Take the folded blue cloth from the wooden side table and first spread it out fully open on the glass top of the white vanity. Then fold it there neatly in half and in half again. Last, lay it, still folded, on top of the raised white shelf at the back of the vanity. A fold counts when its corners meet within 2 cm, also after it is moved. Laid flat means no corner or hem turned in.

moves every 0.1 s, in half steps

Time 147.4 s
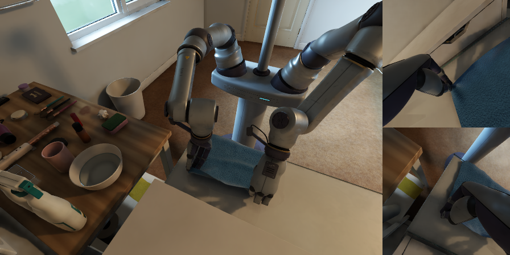C547 R491651339465581453536558573000t516545636i522553637m506552638r488552634 L542652314501600501545499589000t516456637i523445638m505449638r488448634

L496504494498500502500
L498500500
R500500500
hold
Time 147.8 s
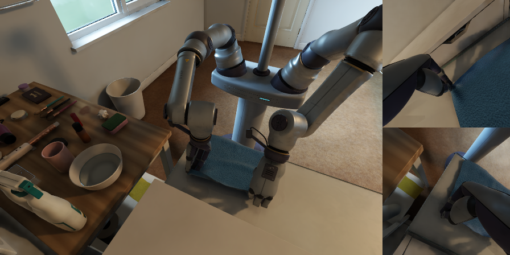C547 R490651339465581453536559572000t516545636i522553637m506552638r488552634 L542653313500600500545500589000t516456637i523445638m505449638r488448634

hold
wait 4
R500502498 L500502498
R500504498t503521491i499489495m500498497r500504501 L498504496t503477490i499512495m500503497r500496501
R498504496t501502498i500505501m500509499r499514501 L498504496t501496497i500496500m500495499r499489501
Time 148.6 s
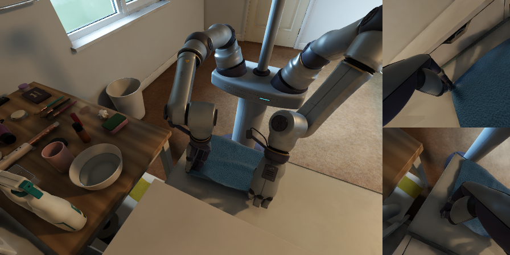C547 R490652338465581453536558573000t516545636i523553638m506553638r488553634 L541653313500600500545500589000t516456637i523445638m505448638r488447634

R496504496t500487501i501515501m500514501r499516500 L498504496t500511499i501486500m500483500r499486500
R496504496t500484501i502517500m500516500r499511499 L496504494t500514500i501485500r499485499
R498502494t500486501i501514499m500513499r499508499 L496504492t499515501i501486500m500485501
R496498492t500495500i501506499m500506499 L495502490t500506500i501494499m500493500
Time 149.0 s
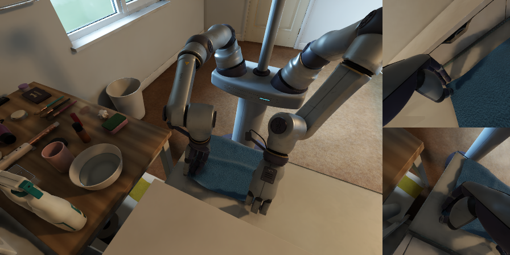C547 R490653337465581453536559572022t516532637i524571638m505571638r487570634 L541654312500600500545500589021t516468637i524429639m505431638r486429634

R495494490i500501500 L495502488t500501500i500499499m500497500
R493490488i500499500 L493500488
R495484490 L493494488
R496468492 L494476492
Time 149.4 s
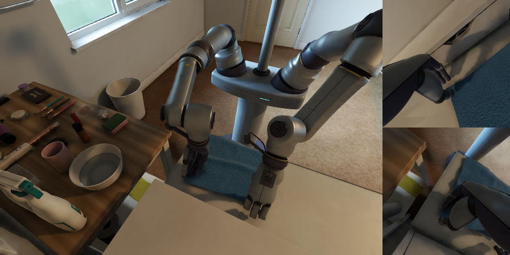C547 R488650335465581453536558573025t516531637i524572638m505572637r486572634 L539654309500600500545500589025t516469637i524428638m505428638r486428633

R498458496500498502500 L500456500
R500464504502480506500 L509446524
R501476512505460510500 L519450551
R501476520507446514500 L526454573
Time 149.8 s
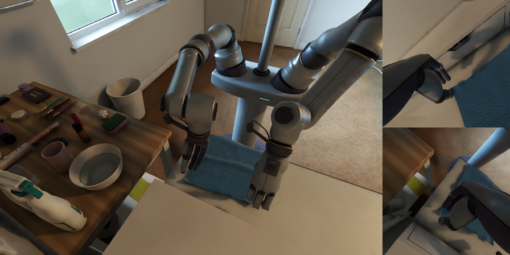C547 R488643335469580449522558578025t516531637i524572638m506572637r486572634 L541643314500600500545500589024t516469637i524428638m506428638r486428633

R501474524509440516500 L530462584
R502466530509434518500 L531464590
R504464532509430518500 L530468586
R506464536511424519500 L526474573
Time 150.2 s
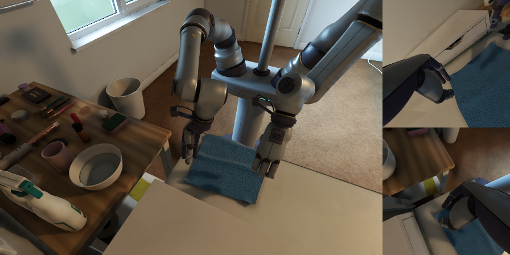C547 R489636341485580442475553581025t516531637i524572638m506572637r486572634 L548635332500600500545501589024t516469637i524428638m505428638r486428633

R508470540513420519500 L521480555
R512478543515418521500 L511490529
R516484543515418521500 L504498508
R520492541517414521500 L500502502
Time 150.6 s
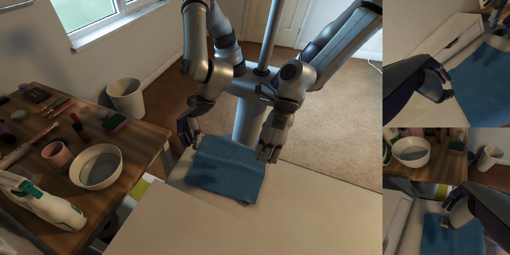C547 R493631351508586449424538552025t516531637i524572638m506572637r486572634 L550632340500600500545500589024t516469637i524428638m505428638r486428633

R520498539517416521500
R522504539517414521500 L500500500
R524506539517414521500
R526508537517418523500
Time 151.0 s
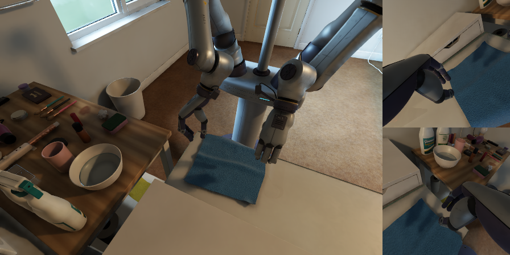C547 R498632360521593471402521496025t516531637i524572638m506572637r486572634 L550632340500600500545500589024t516469637i524428638m506428638r486428633

R526508537517420523500
R528508537515420523500
R526508537513424521500
R524508533511430521500
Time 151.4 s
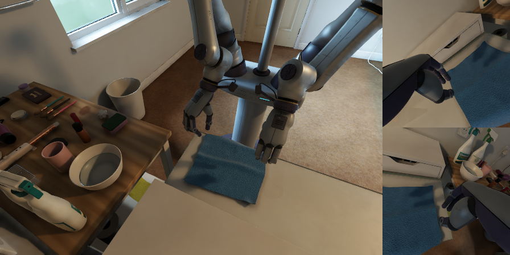C547 R504634369515599493419508442025t516531637i524572638m505572637r486572634 L550632340500600500545500589024t516469637i524428638m505428638r486428633

R521506527509434518500
R519506523509442516500
R513504519507452514500
R507502510503470510500
